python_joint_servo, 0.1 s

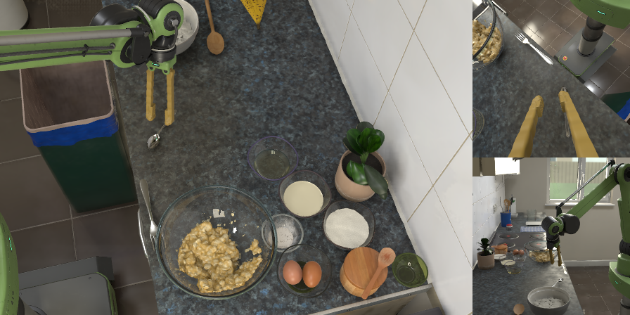R joints -28 19 122 -16 108 -30, 584 209 121, -16 -37 -92, -83 55 -7, 30. Torso joints 219. Camera 559 -555 1241, 13 47 -87, 97 -24 2
arm.servo_j([-0.485, 0.328, 2.133, -0.273, 1.879, -0.531])
arm.gripper.move(0.030)
torso.move(0.219)

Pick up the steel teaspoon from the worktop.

arm.servo_j([-0.496, 0.402, 2.161, -0.213, 1.906, -0.460])
